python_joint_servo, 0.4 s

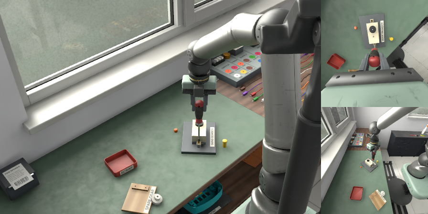R joints 33 13 20 116 -7 51 39, 452 -116 199, 1 -1 -100, -75 -66 0, 28. Torso joints 404. Base. Camera -283 645 1026, 62 -49 -61, -66 -75 -6
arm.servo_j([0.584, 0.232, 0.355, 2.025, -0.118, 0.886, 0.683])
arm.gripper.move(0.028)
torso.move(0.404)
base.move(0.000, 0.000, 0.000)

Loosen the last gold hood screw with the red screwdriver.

arm.servo_j([0.455, 0.228, 0.213, 2.021, -0.085, 0.899, 1.472])
arm.gripper.move(0.019)
